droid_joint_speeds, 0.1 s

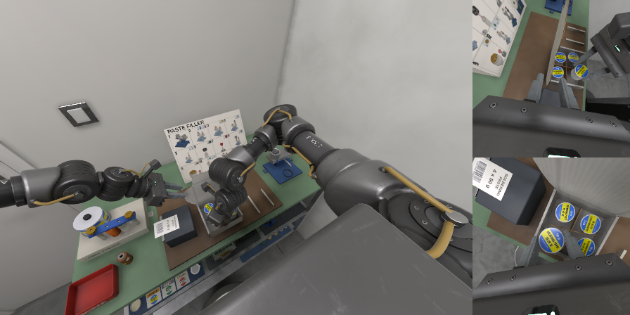R joints 81 21 -108 129 -68 -41 -25, 407 -90 113, 31 24 -92, 61 -79 0, 47. L joints 96 23 -120 103 -18 7 -98, 510 -5 198, 1 -70 -72, -100 -2 1, 30. Torso joints 862. Base. Camera 122 -37 710, 62 -33 -71, -47 -88 0

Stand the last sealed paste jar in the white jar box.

[0.00, -0.01, 0.00, 0.00, -0.01, 0.00, 0.02, 0.66, 0.00, 0.01, 0.00, 0.01, 0.00, 0.00, 0.00, 0.72, 0.000, 0.000, 0.000, 0.00]
